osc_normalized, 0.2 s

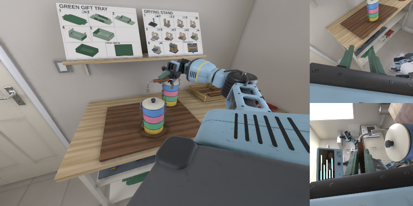R 404 -498 312, 12 98 -14, 18 -16 -97, 15. L 395 200 359, 22 -85 -49, -92 -1 -39, 36. Base. Head -56 32. Camera 150 -74 485, 48 -70 -53, -82 -57 0

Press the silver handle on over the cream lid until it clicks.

[0.050, 0.179, -0.018, 0.140, 0.165, -0.011, 0.99, 0.000, 0.000, 0.000, 0.000, 0.000, 0.000, 0.34, 0.000, 0.000, 0.000, 0.000, 0.000]
